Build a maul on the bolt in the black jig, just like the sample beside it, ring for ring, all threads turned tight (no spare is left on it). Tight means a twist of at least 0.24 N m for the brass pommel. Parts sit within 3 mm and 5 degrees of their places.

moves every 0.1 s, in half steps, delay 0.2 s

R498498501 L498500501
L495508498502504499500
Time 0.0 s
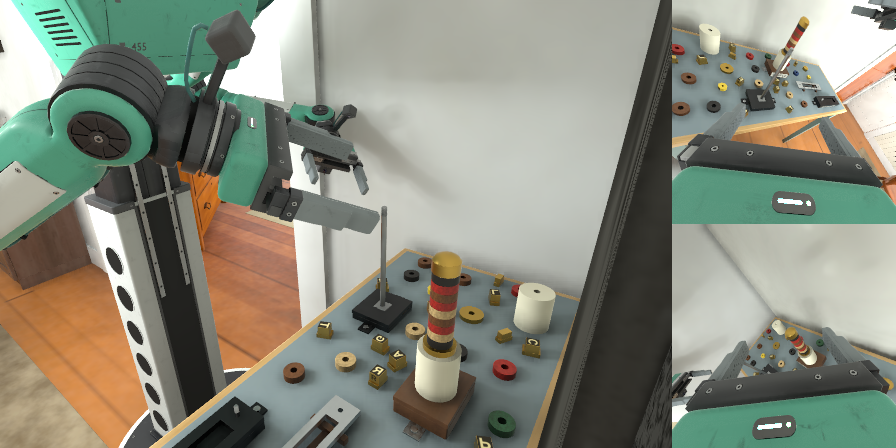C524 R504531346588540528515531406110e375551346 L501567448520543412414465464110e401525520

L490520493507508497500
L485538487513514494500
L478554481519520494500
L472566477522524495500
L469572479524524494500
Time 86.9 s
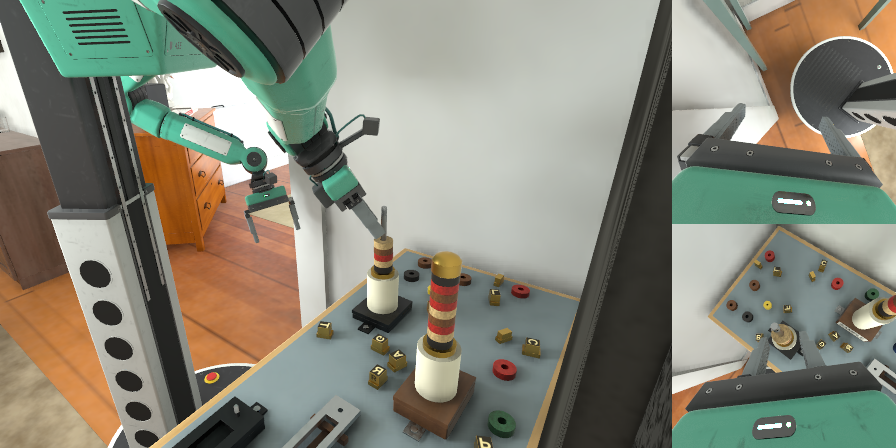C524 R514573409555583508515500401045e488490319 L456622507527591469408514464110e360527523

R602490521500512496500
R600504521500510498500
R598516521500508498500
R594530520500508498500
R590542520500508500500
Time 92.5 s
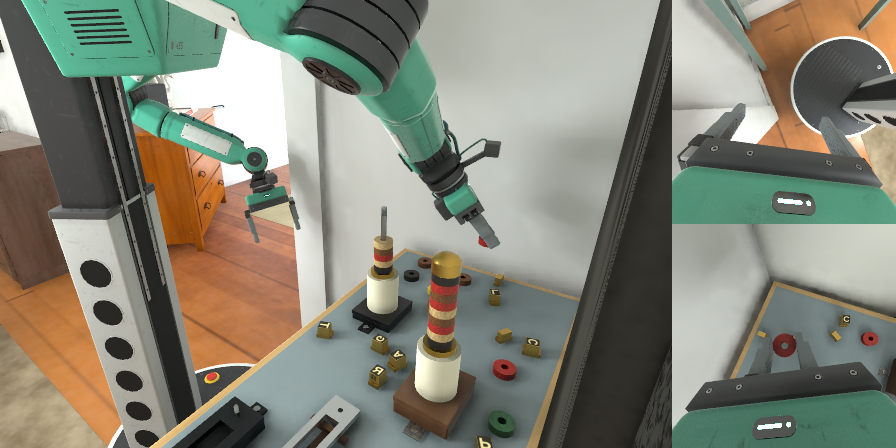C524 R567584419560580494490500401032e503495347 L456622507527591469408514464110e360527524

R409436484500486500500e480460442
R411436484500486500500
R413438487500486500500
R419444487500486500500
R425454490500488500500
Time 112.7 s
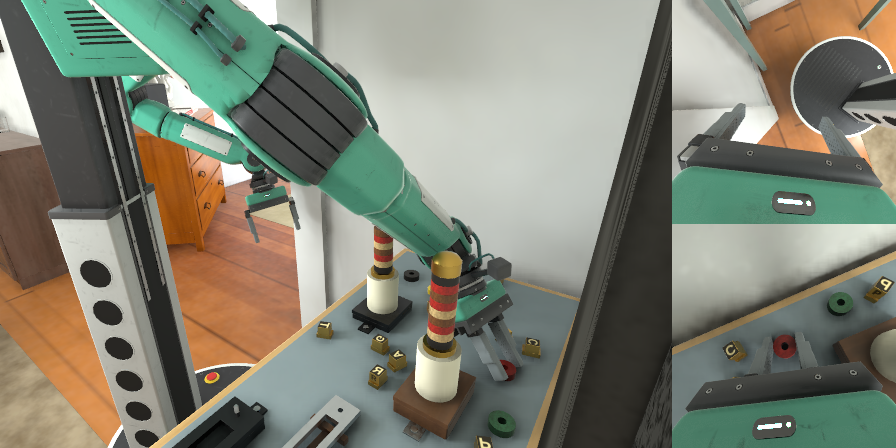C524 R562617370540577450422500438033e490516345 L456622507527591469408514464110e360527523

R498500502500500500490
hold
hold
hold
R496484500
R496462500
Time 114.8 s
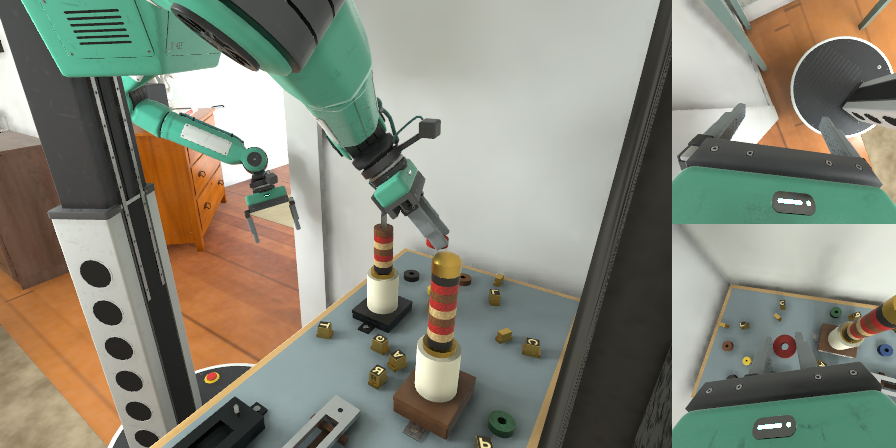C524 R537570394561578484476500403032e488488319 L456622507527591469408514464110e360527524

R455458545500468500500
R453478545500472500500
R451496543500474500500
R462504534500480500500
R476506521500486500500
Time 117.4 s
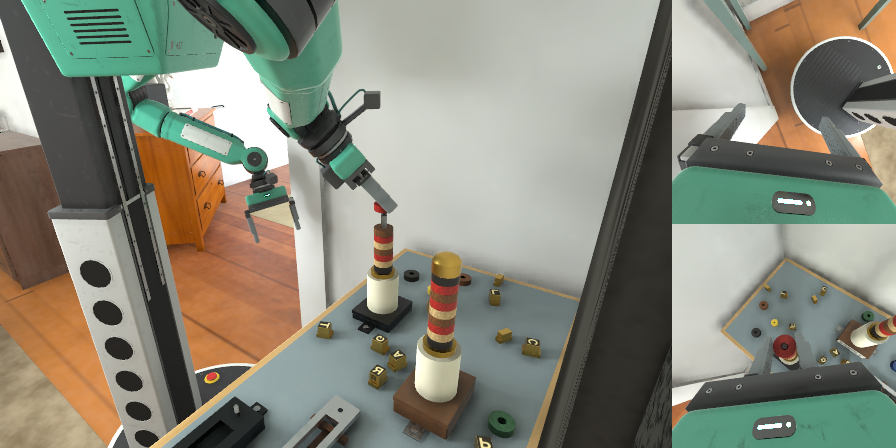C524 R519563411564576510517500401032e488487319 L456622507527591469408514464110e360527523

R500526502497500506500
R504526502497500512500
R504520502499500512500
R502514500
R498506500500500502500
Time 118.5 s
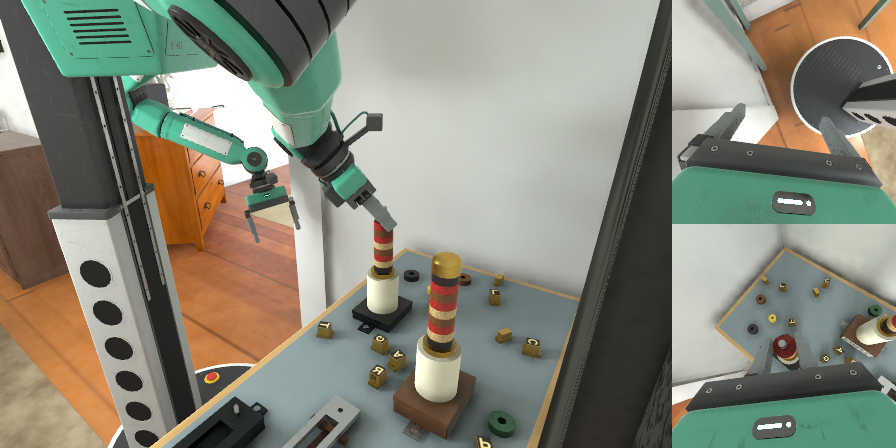C524 R519571411562578511516500401032e488491320 L456622507527591469408514464110e360527523

hold
R490496501
R476492497e498496496
R460486498
R449482505500504500500
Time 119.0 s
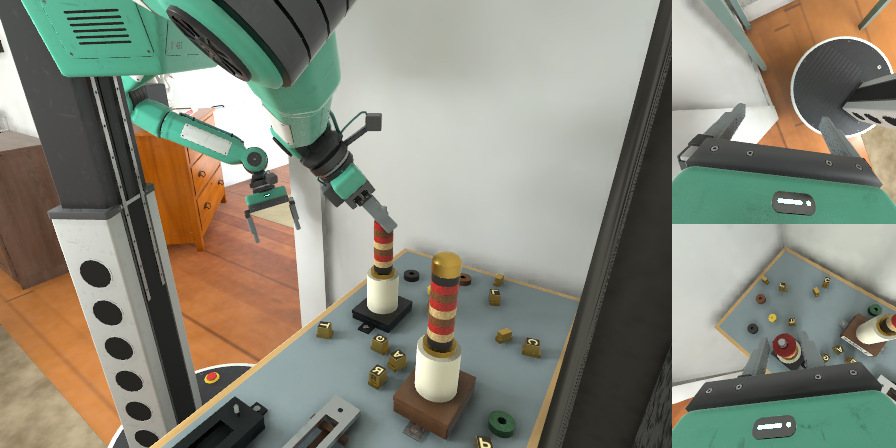C524 R518571411562578511517500401044e488491320 L457622507527591469408514464110e360527523

R455486525500508500500
R476492554500514500500
R498502578500516500500
R512516592498516502500
R525532587500510504500
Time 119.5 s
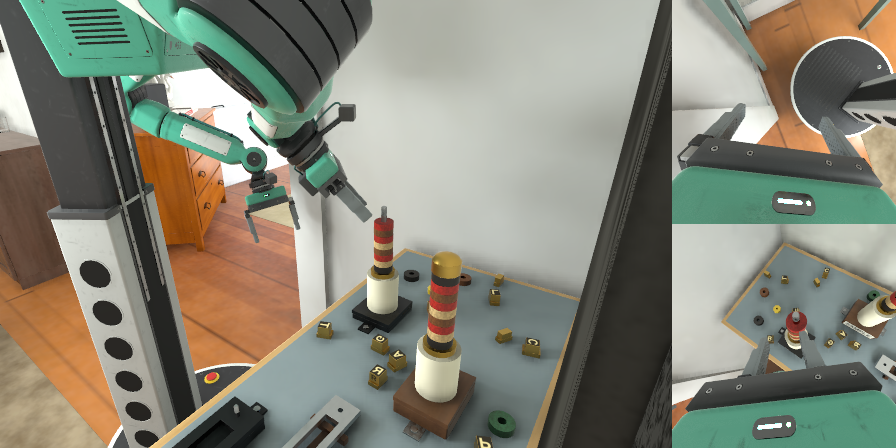C524 R509568418563578506509500400044e490496325 L456622507527591469408514464110e360527523

R539548569499502506500
R551562548500500504500
R561572535500504502500
R561580527502508502500
R560586521502512500500e498534552
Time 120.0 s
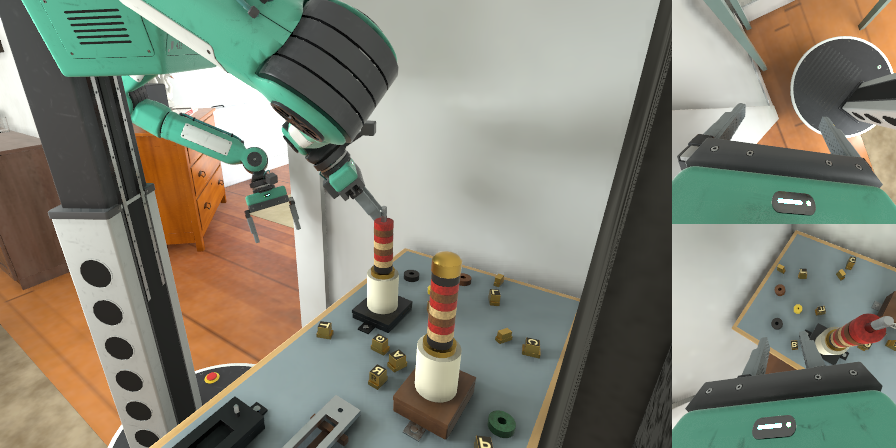C524 R520580436560580501503499400044e497507346 L456622507527591469408514464110e360527523

R553586516500514498500
R543576513500514498500
R529560509500510498500
R518538504500506498500
R508520501
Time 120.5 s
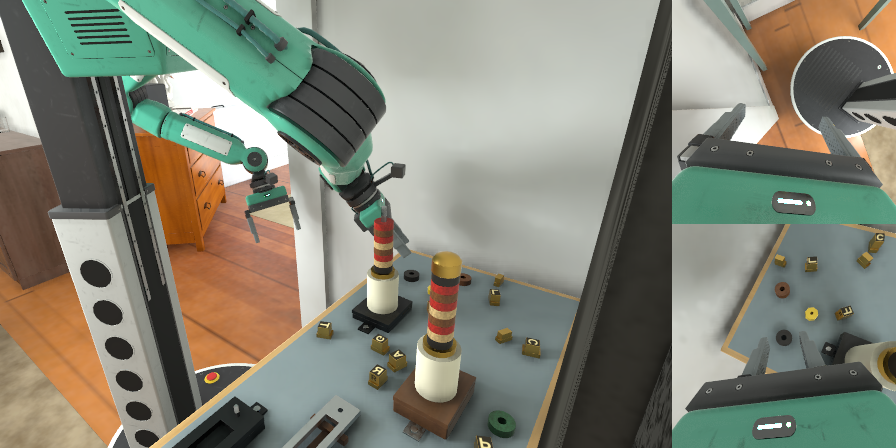C524 R534602442560580494491500400044e496516360 L457622507527591469408514464110e360527523

R502508498502502500500
hold
hold
R500498500
hold
hold
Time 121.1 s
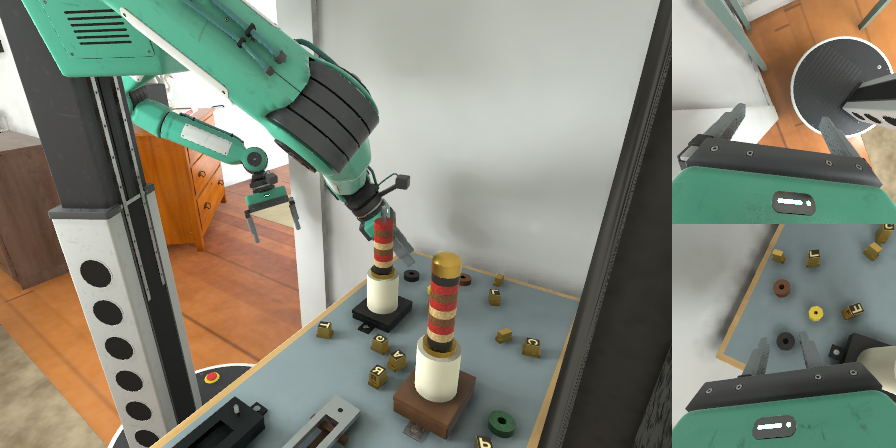C524 R536606442560580494489500401044e495519364 L456622507527591469408514464110e360527523

hold
R502510498
R508524497
R510540497
R510546499
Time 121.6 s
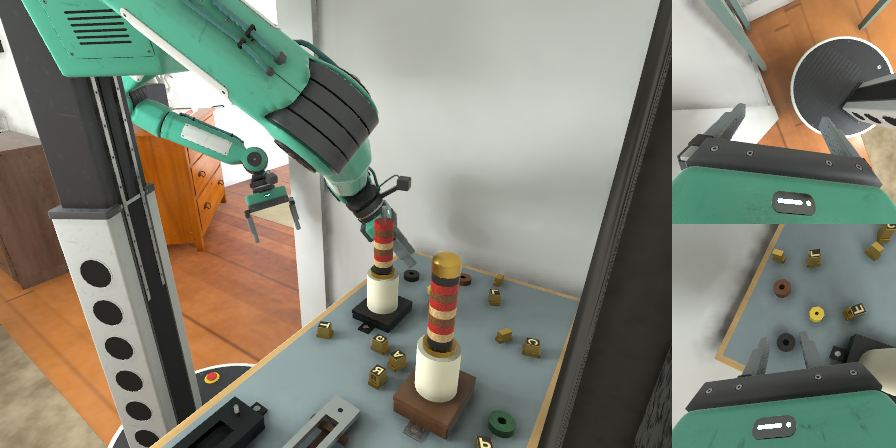C524 R537608442560580494489500401044e495519364 L456622507527591469408514464110e360527523

R506538499498500498500
R502522498498500496500
R498508500
R496502500500500498460
R498500500500500502460
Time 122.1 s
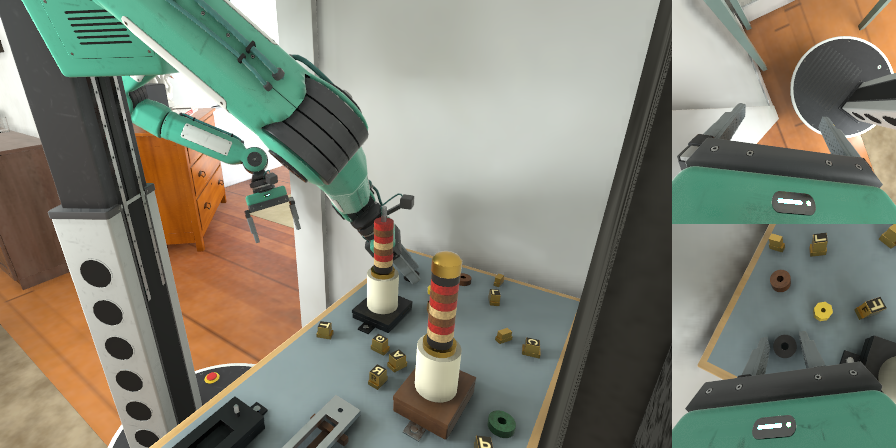C524 R539617442561579493489500401044e492523368 L457622507527591469408514464110e360527523

R498500498502500504465
R498500498
hold
hold
R498484498
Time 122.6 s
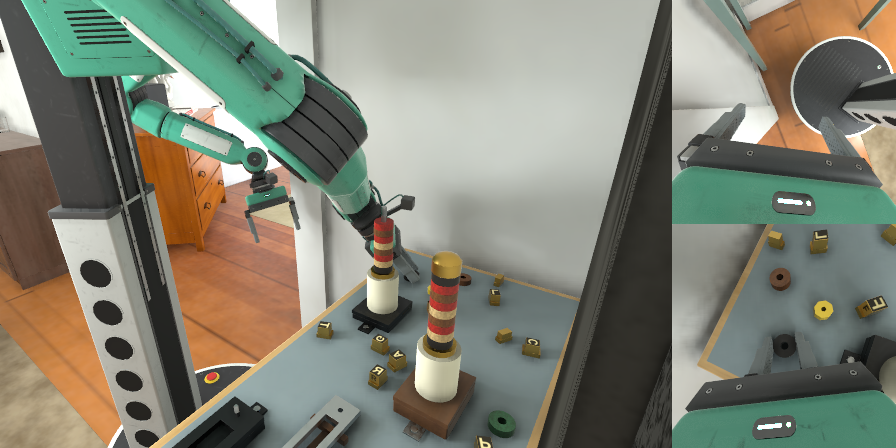C524 R539617442560580493489500401032e492523368 L456622507527591469408514464110e360527523

R498466498
R500434498500498500500
R498410496500494500500e528452465
R491398489500488500500e531440451
R484398484500482500500
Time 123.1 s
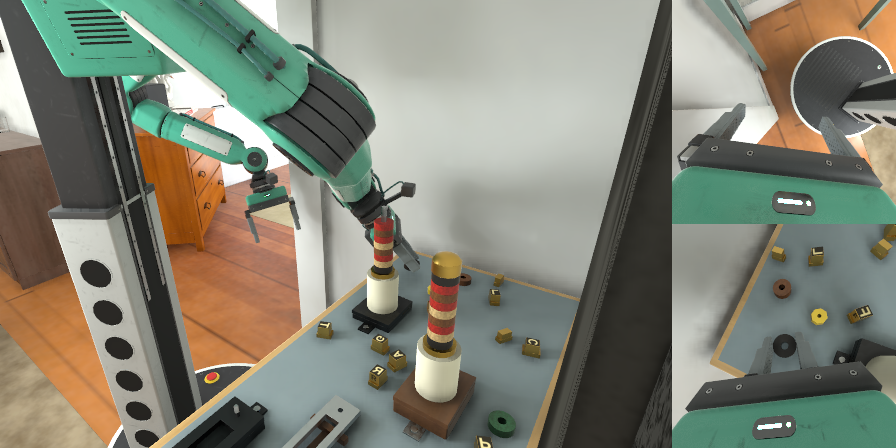C524 R539610442560580494489500401032e494520365 L457622507527591468408514464110e360528523

R480396478498480498500
R481396472500482498500
R482400460500486496500
R483404452500490496500
R474414443500494496500
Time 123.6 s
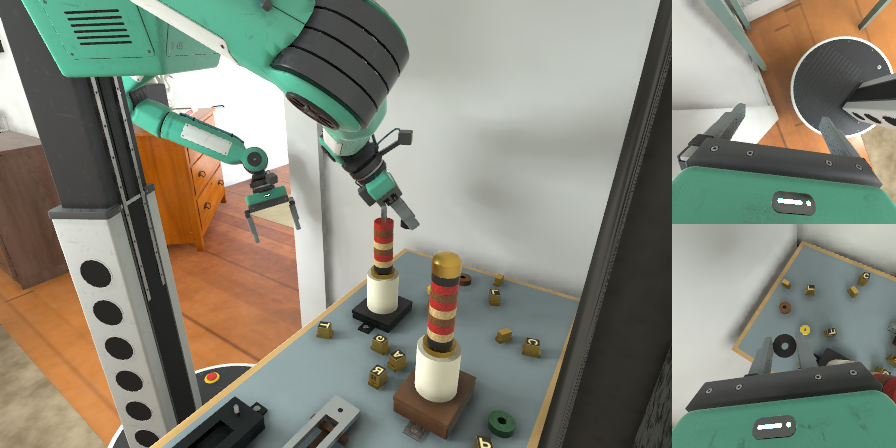C524 R535581436561579504506500400032e500504350 L456622507527591468408514464110e360527524

R465422438500494498500
R460436439500494502500
R458452445498494504500
R457472447498494504500
R459488449500494502500e466474446
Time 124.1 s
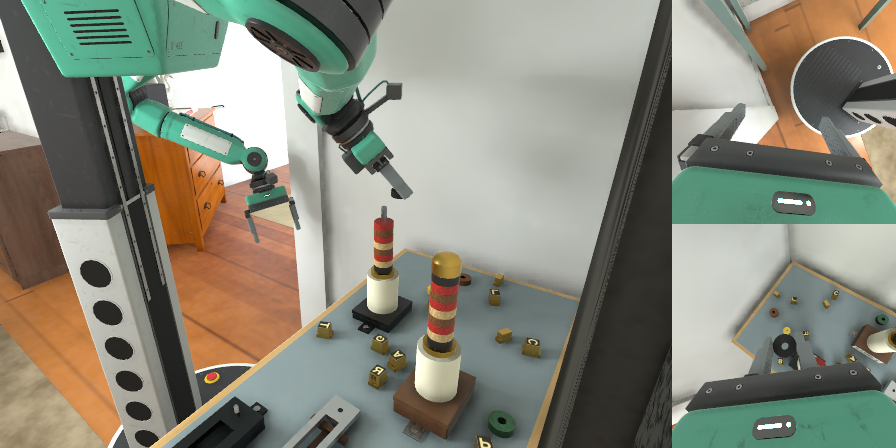C524 R527560421561578508512500401032e496490330 L456622507527591469408514464110e360527524

R468500460500494502500
R479504474
R491506489
R496506498
hold
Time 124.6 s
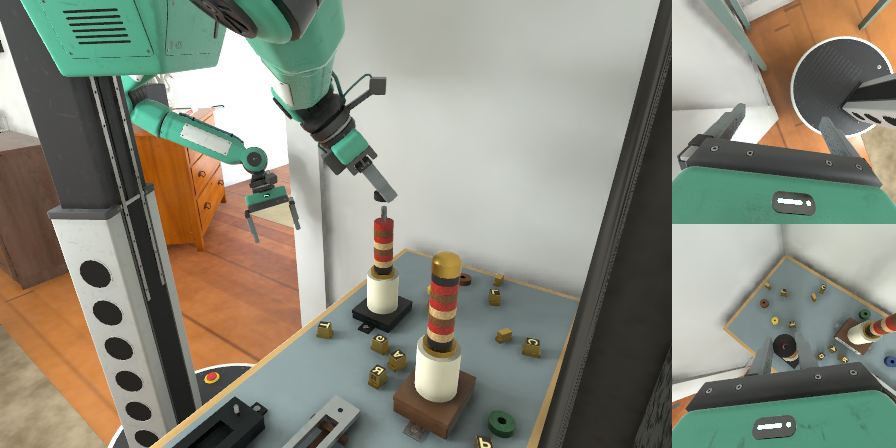C524 R519559411560580510517500401032e488484318 L456622507527591469408514464110e360527524

R498502500
hold
hold
hold
R500502502
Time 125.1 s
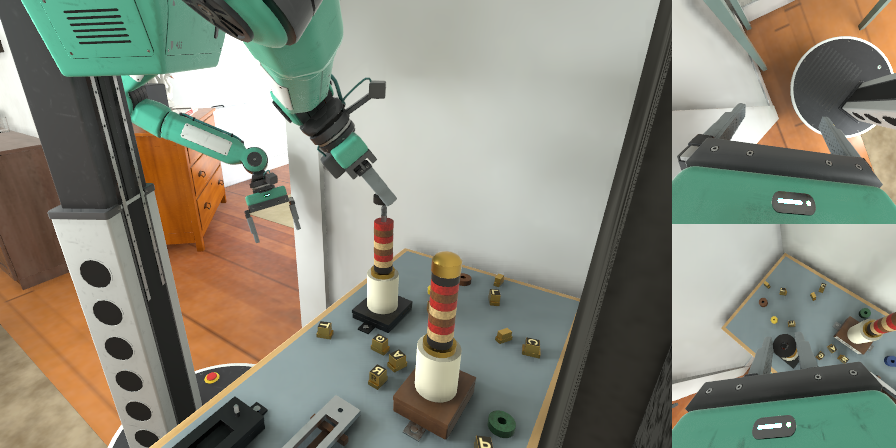C524 R519560411560580510517500401032e488485317 L456622507527591469408514464110e360527524

R502506504
R500508504
R498508502
R498508500
R498508500
R498506500
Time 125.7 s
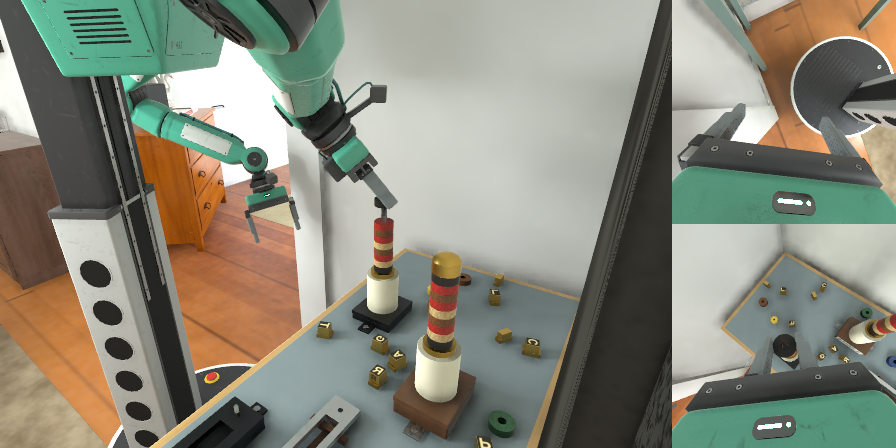C524 R519561411560580510516500401032e488486318 L456622507527591469408514464110e360527523

hold
hold
hold
R494502501501500492500
R492508501502500484500
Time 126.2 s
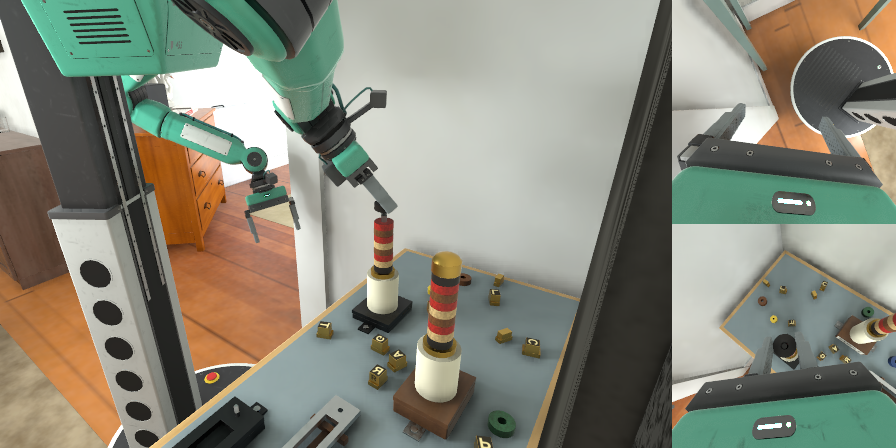C524 R519563411560580510517500401032e488487318 L456622507527591469408514464110e360527523

R492518499
R494522499
R500520500499498508500
R504514502498500516500
R506506503499500512500
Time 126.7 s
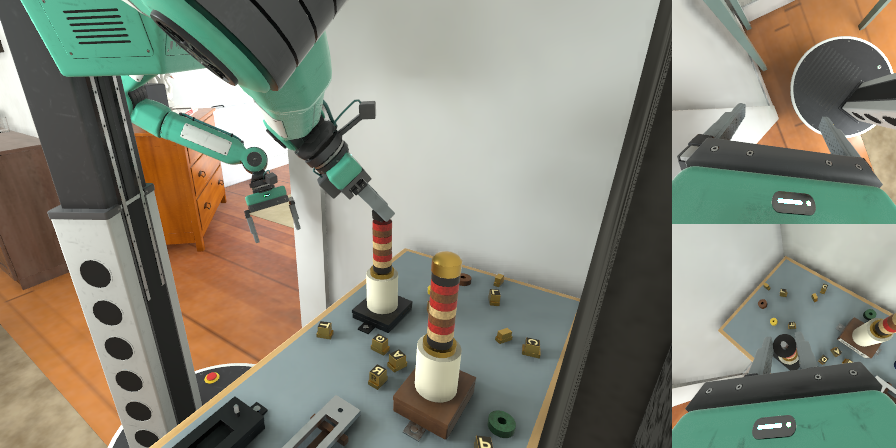C524 R518567411565576511517500401032e486491318 L456622507527591469408514464110e360527523

hold
hold
hold
hold
R498498500500500500512
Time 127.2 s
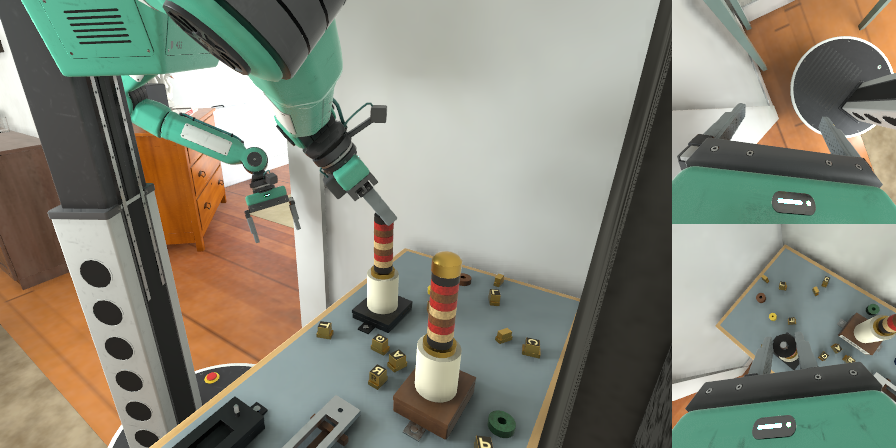C524 R519568411559580510517500401032e487490319 L457622507527591469408514464110e360527523

hold
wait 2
R496498500
R484490498
R468482495500500500503
R452476481500504502500
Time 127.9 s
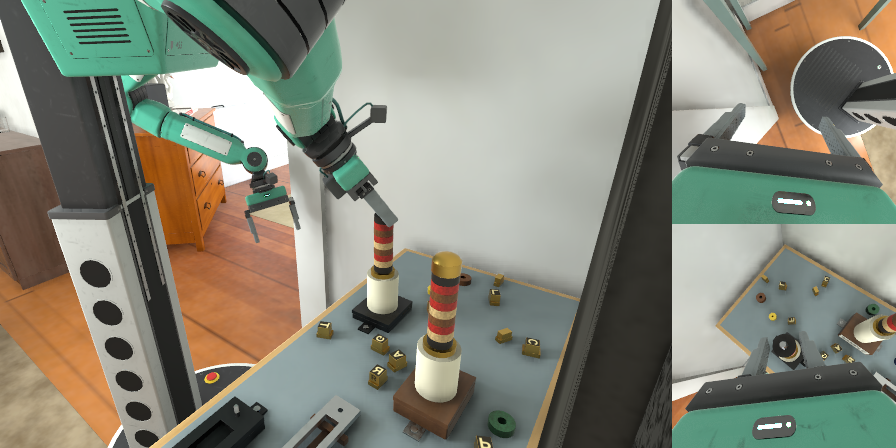C524 R519568411559580510517500401044e487490319 L456622507527591469408514464110e360527523

R445478468500508504500
R460496445499518508500
R480516425499524512500
R492530409498530514500
R493536399500534516500e449480452
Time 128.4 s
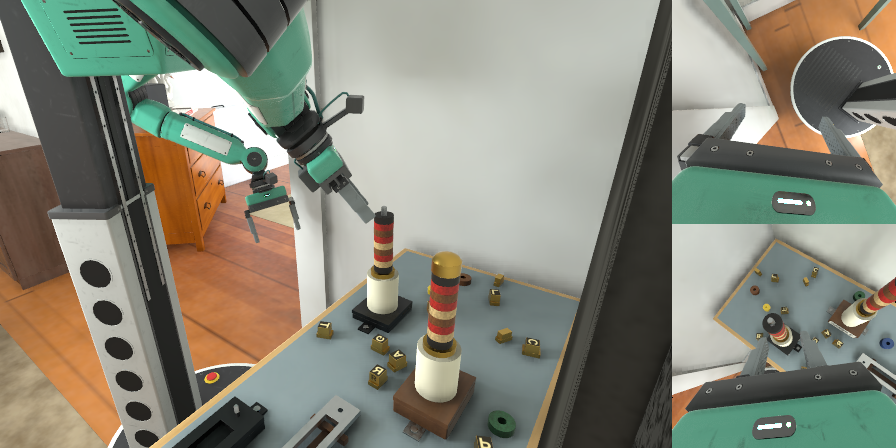C524 R509565404557582506510500401047e481489313 L456622507527591469408514464110e360527523

R491538394502536516500
R491538394502536516500
R491536398502536516500
R491536398504536517500
R491536396506536517500
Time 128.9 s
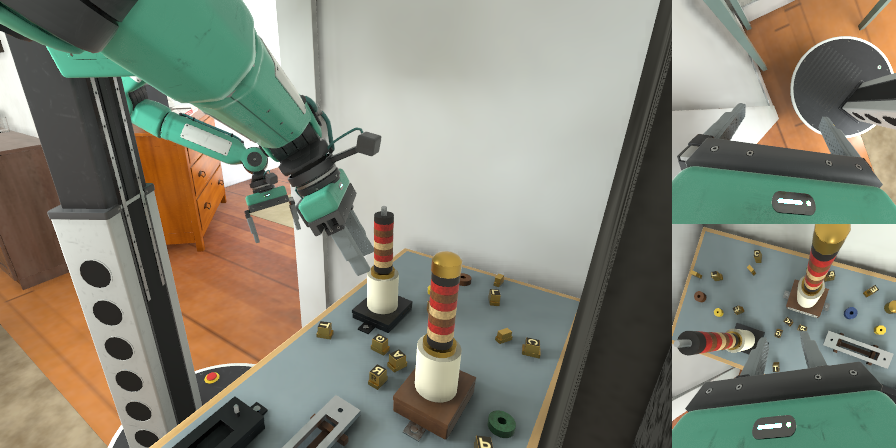C524 R507574377544589491480500402047e467484300 L457622507527591469408514464110e360528524

R493536399506536517500
R493534401508536515500e460478480
R491536400508536515500
R491534400509536513500
R490536402511534513500
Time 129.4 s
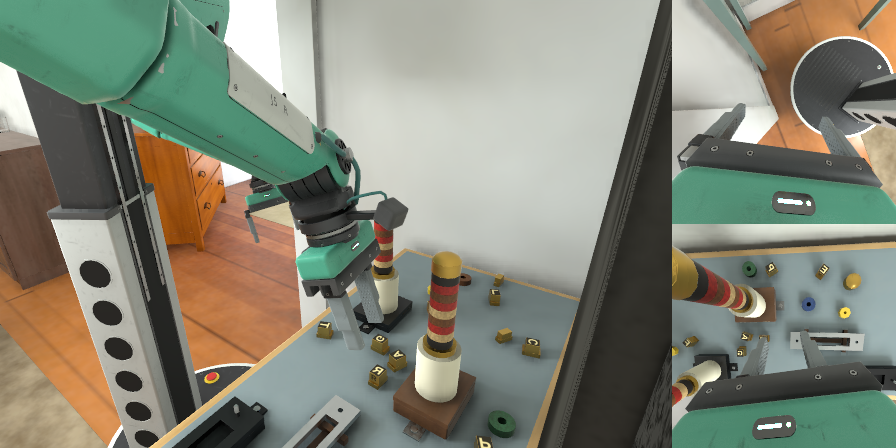C524 R506584350526595485449500414047e453479292 L456622507527591469408514464110e360528523

R492534403513534513500
R492534403513536511500
R492534405513536511500
R492536411513534509500
R494542423511532507500
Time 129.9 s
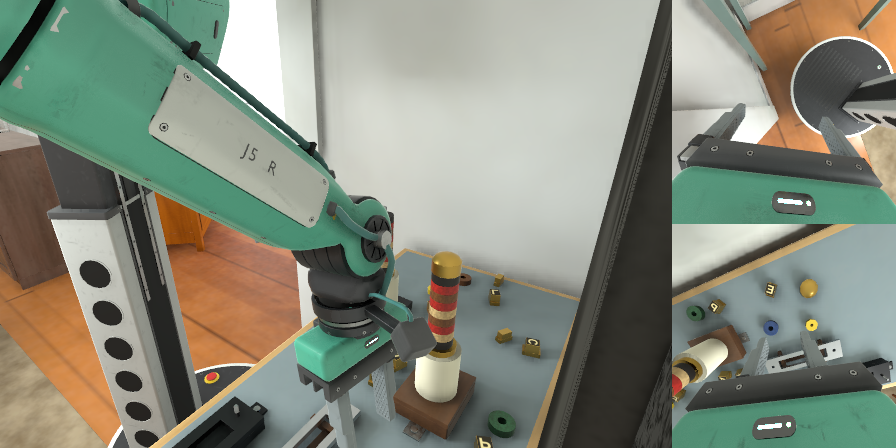C524 R504594324509599490424500435047e445476289 L456622507527591469408514464110e360527523

R495544437511528507500e511512505
R496534459508520505500
R498518478504512502500
R497508494
R496502500500502500500
